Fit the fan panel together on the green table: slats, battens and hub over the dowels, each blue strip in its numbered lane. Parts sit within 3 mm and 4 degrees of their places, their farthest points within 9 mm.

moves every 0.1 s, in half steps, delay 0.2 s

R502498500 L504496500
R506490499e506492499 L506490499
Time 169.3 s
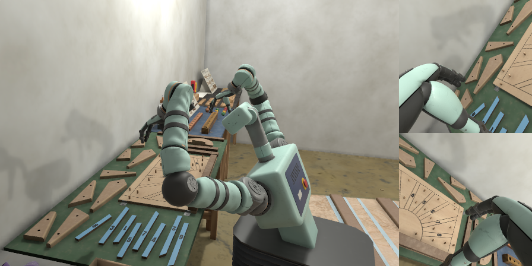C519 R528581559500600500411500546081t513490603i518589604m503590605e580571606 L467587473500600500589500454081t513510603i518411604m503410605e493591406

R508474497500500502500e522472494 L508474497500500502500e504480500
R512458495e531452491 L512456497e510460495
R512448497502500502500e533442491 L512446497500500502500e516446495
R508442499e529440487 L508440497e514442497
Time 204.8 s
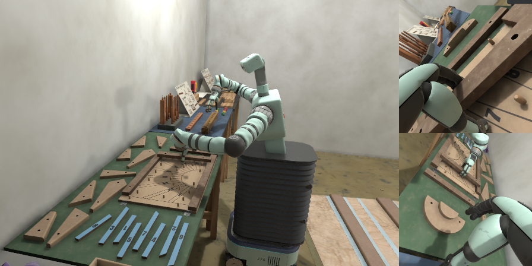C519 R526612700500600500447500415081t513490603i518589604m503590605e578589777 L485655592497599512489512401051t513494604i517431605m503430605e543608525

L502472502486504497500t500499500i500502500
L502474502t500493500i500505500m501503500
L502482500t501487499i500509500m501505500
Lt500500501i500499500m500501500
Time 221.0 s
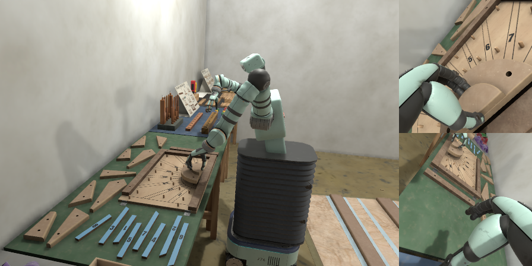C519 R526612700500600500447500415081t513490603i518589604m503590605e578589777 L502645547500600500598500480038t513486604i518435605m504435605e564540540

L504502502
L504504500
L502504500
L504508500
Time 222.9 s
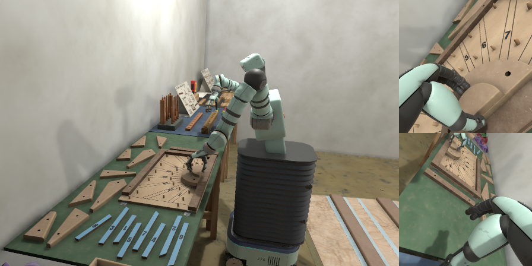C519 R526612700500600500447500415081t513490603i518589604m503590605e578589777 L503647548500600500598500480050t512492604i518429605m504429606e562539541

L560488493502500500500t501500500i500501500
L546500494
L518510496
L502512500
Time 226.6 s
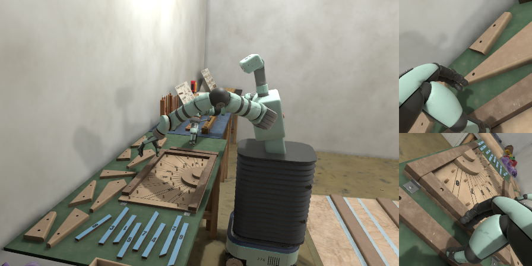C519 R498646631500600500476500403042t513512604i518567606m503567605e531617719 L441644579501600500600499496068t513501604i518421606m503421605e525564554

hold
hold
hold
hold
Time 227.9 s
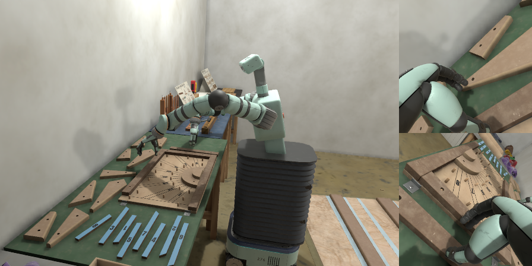C519 R498648631500600500476500403042t513512604i518567606m503567605e531618719 L440644580500600500600500496068t513501604i518421606m503421605e525565554

R502526502t500505500i500495500m500495500
R502516502t500505500i500495500m500495500
Rt500504500i500494500m500495500
Rt500504500i500495500m500495500
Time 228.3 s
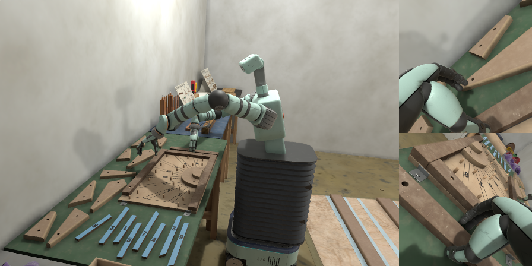C519 R498657631500600500476500403038t513514604i518564606m504565605e534623718 L440644580500600500600500496068t513501604i518421606m503421605e525565554

Rt500504500
Ri500497499m500499499
R502498502t501512498i500492498m500498499
R502496502t501519495i500488497m500495498
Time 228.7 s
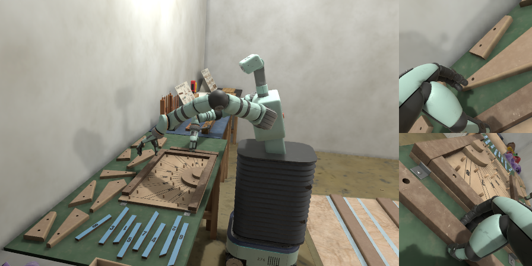C519 R498658631500600500476500403030t513517605i518560606m504560605e534624718 L440644580500600500600500496068t513501604i518421606m503421605e525565554

R502484500t501520494i499488496m500494498
R502468500t502521494i499485496m500492498
R504456504
R507448507
R516446525500498500500
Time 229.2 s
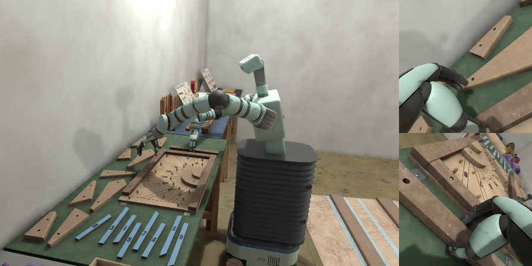C519 R497655631500600500476500403028t513519604i517559605m503560605e533622718 L440644580500600500600500496068t513501604i518421606m503421605e525565554

R528452542500494500500
R530470547500494500500
R526488542
R516498525500498498500t501519495i500487497
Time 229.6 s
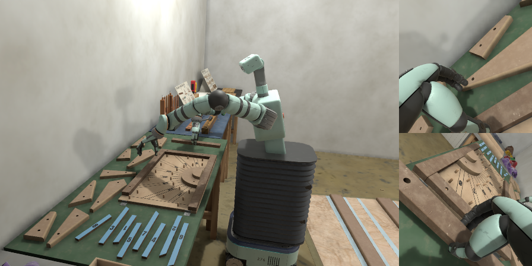C519 R501645636500600500477500403028t513519604i518559605m503559605e532616724 L440644580500600500600500496068t513501604i518421606m503421605e525565554

R507498509
hold
Rt501518495m500494498
Rt501516496i499489497
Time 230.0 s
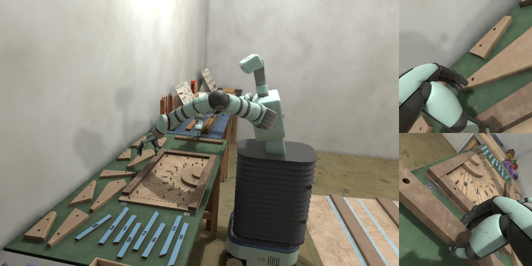C519 R504644641500600500479500402028t513518604i518559606m503559605e534616730 L440644580500600500600500496068t513501604i518421606m503421605e525565554

B500504500
B501510500
Rt501515496m501495498 B502517500
B502524500
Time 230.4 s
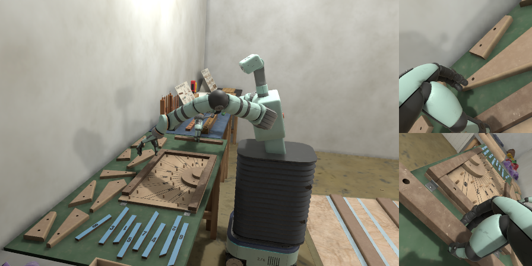C519 R504644641500600500479500402028t513518604i518559606m503559605e534616729 L440643580500600500600500496068t513501604i518421606m503421605e525565553

B502530500
Rt502520495i500488497m500494499 B503536501
Rt502521494i500487496m500493498 B504543501
B504548500
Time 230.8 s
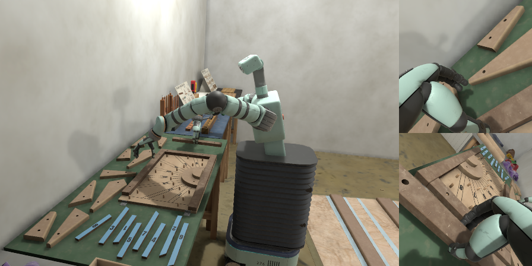C519 R501644631500600500479500402028t513518604i518558605m504559605e531616720 L437644570500600500600500496068t513501604i518421606m503421605e522565544

B504552500
B505557501
B505561501
B505564501
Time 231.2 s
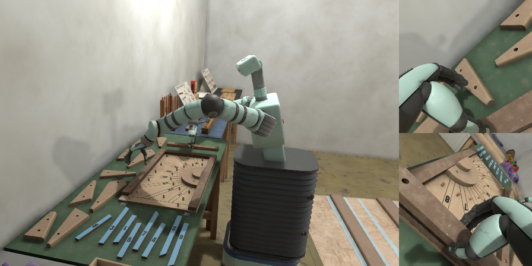C519 R495644611500600500479500402028t513518604i518558605m504559605e525616700 L431644549500600500600500497068t513501604i518421606m503421605e516565524

B505567501
B506569501
B506570501
B506570500
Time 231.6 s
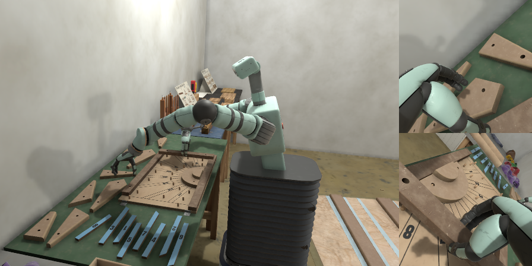C519 R487644583500600500480500402028t513518604i518558605m504559605e517616672 L423644521500600500600500497068t513501604i518421606m503421605e508565496

B506569500
B506569501
B505567501
B505565501
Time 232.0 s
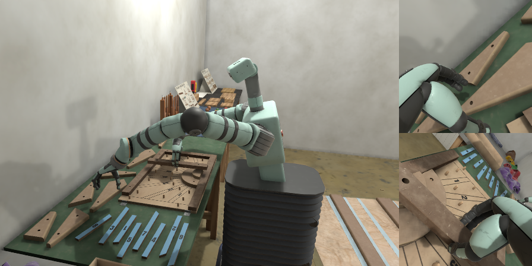C519 R478644553500600500480500402028t513518604i518558605m504559605e508616642 L414644491500600500600500497068t513501604i518421606m503421605e500565466

R504496502 B505562501
B505559501
B505554500
Rt502519495 B504549500
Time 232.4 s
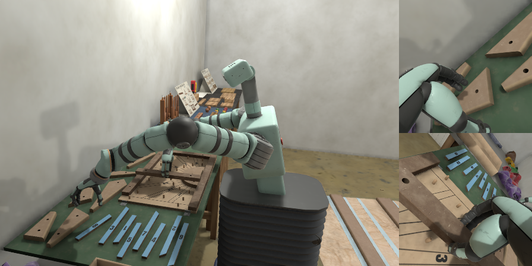C519 R470644524500600500480500402028t513518604i518558605m504559605e499616613 L407644462500600500600500497068t513501604i518421606m503421605e492565437

B504544501
B503539501
B503533500
B502526500
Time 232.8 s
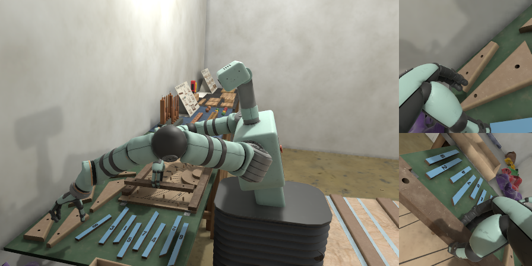C519 R463644500500600500480500402028t513518604i518558605m504559605e492616588 L400644438500600500600500497068t513501604i518421606m503421605e485565411

B501519500
B501512500
B501505500
hold
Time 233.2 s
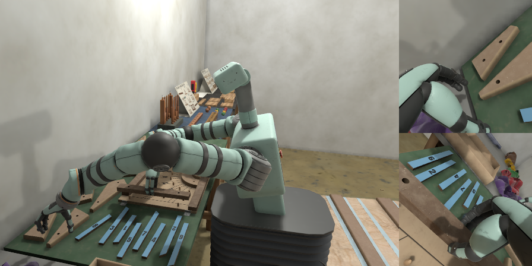C519 R460644490500600500480500402028t513518604i518558605m504559605e490616580 L397644428500600500600500498068t513501604i518421606m503421605e482565404

hold
hold
hold
R501508506
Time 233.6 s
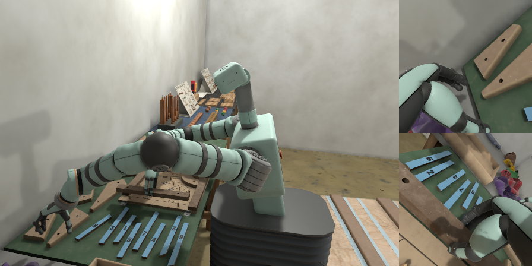C519 R460644490500600500480500402028t513518604i518558605m504559605e489616579 L397644428500600500600500497068t513501604i518421606m503421605e482565403

R501518514
R502522518500502498500
R501518516
R503510508
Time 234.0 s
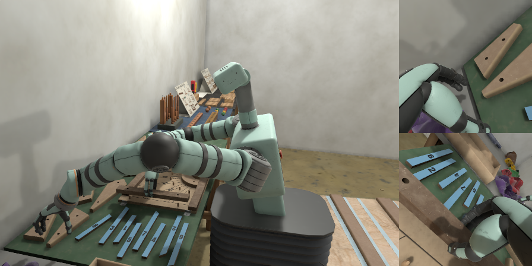C519 R460646491500600500480500402028t513518604i518558605m504559605e490618580 L397644427500600500600500498068t513501604i518421606m503421605e482565402

hold
hold
R502496502
hold
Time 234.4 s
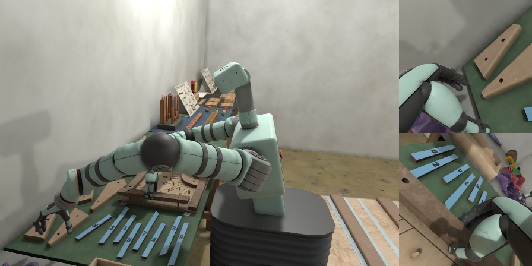C519 R460649492501600500480500402028t513518604i518558605m504559605e491620581 L397644427500600500600500497068t513501604i518421606m503421605e482565402

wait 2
R502496504
hold
R502496502
hold
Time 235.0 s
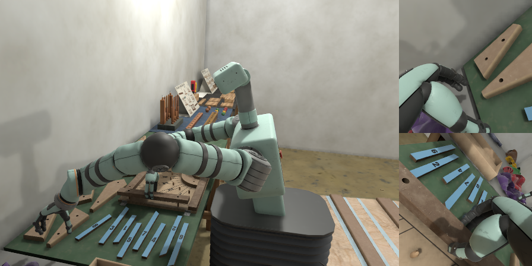C519 R460649493501600500480500402028t513518604i518558605m504559605e491620581 L397644427500600500600500497068t513501604i518421606m503421605e482565402

hold
R502498500500500502500
R502500500
R504504502502502502500
R504506502
R504506502
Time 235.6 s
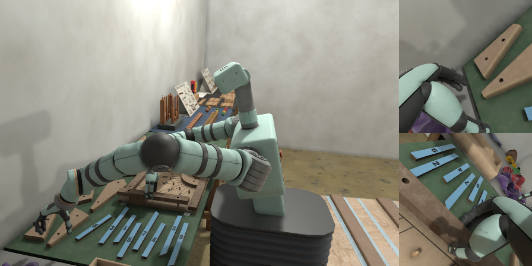C519 R460650493501600500480500402028t513518604i518558605m504559605e491620581 L397644427500600500600500497068t513501604i518421606m503421605e482565402

R504506502
R504508502t504528490i499482494m500491497
R502508502t505535486i499477492m500488496
R502510502t505535485i499477491
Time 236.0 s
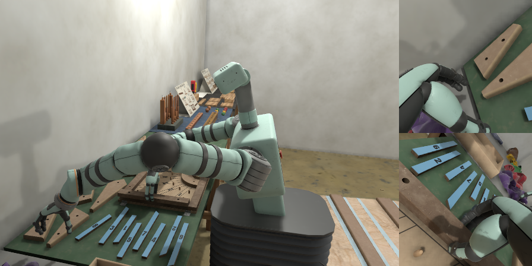C519 R460652493500600501479501402028t513518604i518558605m504559605e492621581 L397644427500600500600500497068t513501604i518421606m503421605e482565402

R502512502t505536485i498476491m500487496
R502516500
R504516500
R502514502
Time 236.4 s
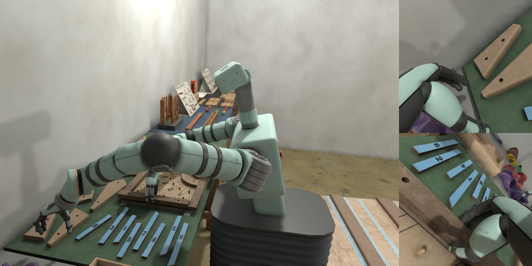C519 R460654493500600501479501402027t514519604i519558605m504559605e492622581 L397644427500600500600500498068t513501604i518421606m503421605e482565402

R502514502t505535486i499478492m501488496
R502496502t505534486m501489496
R502494502500500500500 L502498502
hold
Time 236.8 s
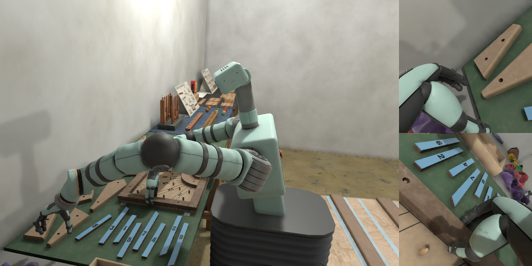C519 R460656493500600501479501402027t513519604i517558605m503558605e493624581 L397644427500600500600500498068t513501604i518421606m503421605e482565403

hold
R502496500
Rt504533487i500479493
Rt503526491i500484495m500491497
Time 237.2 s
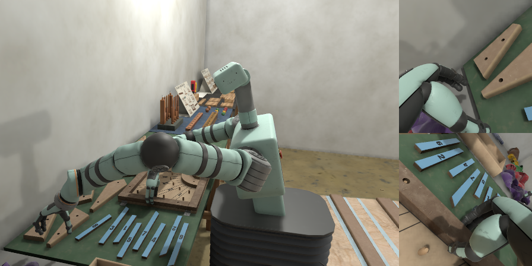C519 R460655493500600501479501402027t513519604i516558605m504558605e493623581 L397644427500600500600500497068t513501604i518421606m503421605e482565402

Rt501509498i500494499m500497499
R502494502t500499500i500501500m500501500
Rt500499500
R502496502t500499500i500502500m500502500
Rt500499500i500502500m500502500
R502492502t500495500i500506500m500505500
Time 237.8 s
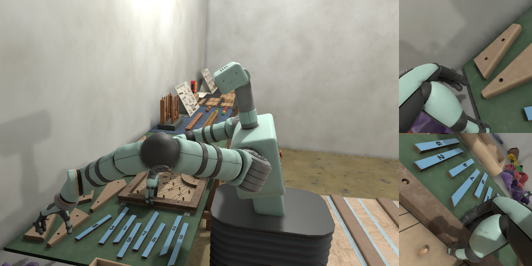C519 R460655493500600501479501402031t513516605i516560605m504560606e493623581 L397644427500600500600500498068t513501604i518421606m503421605e482565402

R496466502500506500500t500494500i501506500m500506500
R487444507500514500500t500498500i501502500m500502500
R467448515500532500500t500496500i501505500m500505500
R448464521500550500500t500492500i500510500m500510500
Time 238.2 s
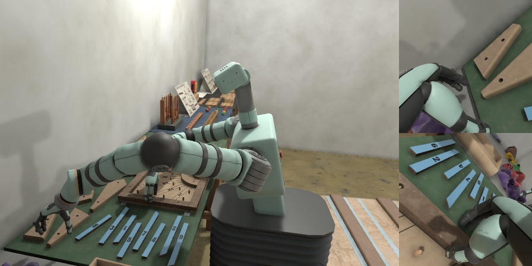C519 R459650493500600501476501403041t513511605i517565606m504565606e492621581 L397644427500600500600500497068t513501604i518421606m503421605e482565402

R440480525500558502500t500486500i500515500m500515500
R438490528498560502500t500486500i500515500m500515500
R438494526498560502500
R438498526500560500500
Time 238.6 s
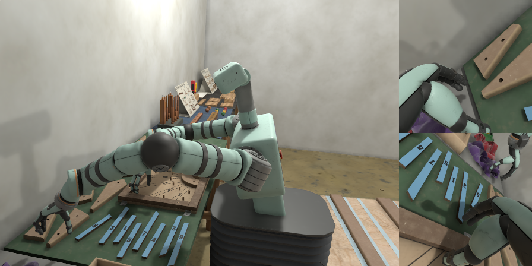C519 R447644498500600501441501419063t512501605i517578606m504577606e490614583 L397644427500600500600500497068t513501604i518421606m503421605e482565402

R438498526500560502500
R438498526500560502500
R438498526500560502500
R438498526502560502500
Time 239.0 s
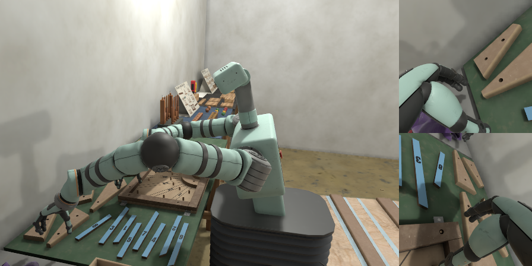C519 R433644503500600500411500454077t512495605i517585606m504584606e488611580 L397644427500600500600500498068t513501604i518421606m503421605e482565402

R438500526502560502500
R440502525500558502500
R450506523500550502500
R465510517500538502500
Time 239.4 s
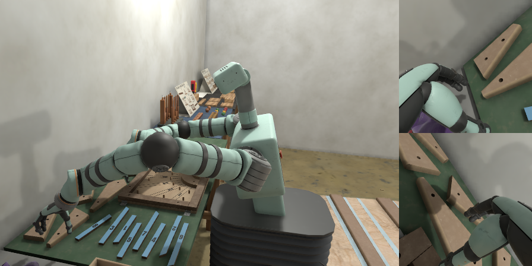C519 R418644509501600500400501498077t512495605i517585606m504584606e485608572 L397644427500600500600500498068t513501604i518421606m503421605e482565402

R483506510502520502500
hold
hold
hold
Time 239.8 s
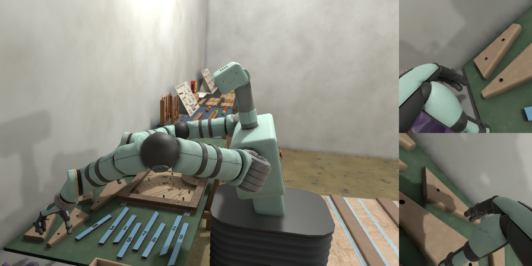C519 R411646512500600501402500521077t512495605i517585606m504584606e483607564 L397644427500600500600500497068t513501604i518421606m503421605e482565402

hold
hold
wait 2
R504522500498502500500
R504544500
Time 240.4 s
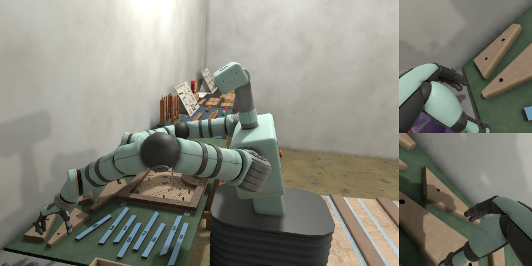C519 R411646511500600501402500521077t512495605i517585606m504584606e483607564 L397644427500600500600500498068t513501604i518421606m503421605e482565402

R502544502
R502534502t500502500i500499500m500498500
R502524502t500508500i500493500m500493500
R502514502t500511500i500489500m500489500
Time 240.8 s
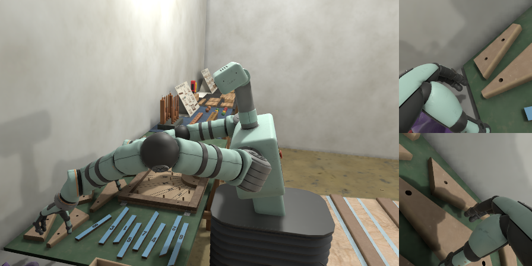C519 R411655511500600500402500522077t512495605i517584606m504584606e484611564 L397644427500600500600500497068t513501604i518421606m503421605e482565402

R504506502t500501500i500499500m500501500
Rt500506500i500499500m500499499
Rt501514501i500494501m500496500
R502498502t501521499i500487500m500492499
